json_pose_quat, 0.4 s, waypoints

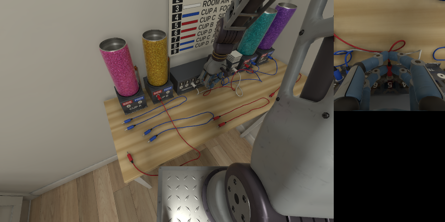R 788 -22 48, 3 1 -100, -43 90 0, 0, tips 19 -7 144, 18 4 143, -18 11 146, -18 -11 146. Base. Head 0 55. Camera 304 190 493, 58 0 -82, 0 -100 0
{"arm": {"position": [0.788, -0.022, 0.048], "rotation": [0.014, -0.218, 0.976, 0.001], "gripper": 0.000, "thumb": [0.019, -0.007, 0.144], "index": [0.018, 0.004, 0.143], "middle": [-0.018, 0.011, 0.146], "ring": [-0.018, -0.011, 0.146]}, "base": [0.000, 0.000, 0.000], "head": [0.000, 0.957]}

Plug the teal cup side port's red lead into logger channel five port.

{"arm": {"position": [0.798, -0.016, 0.048], "rotation": [0.011, -0.221, 0.975, 0.000], "thumb": [0.018, 0.013, 0.133], "index": [0.018, -0.023, 0.126], "middle": [-0.018, -0.023, 0.125], "ring": [-0.018, 0.024, 0.125]}, "base": [0.000, 0.000, 0.001]}
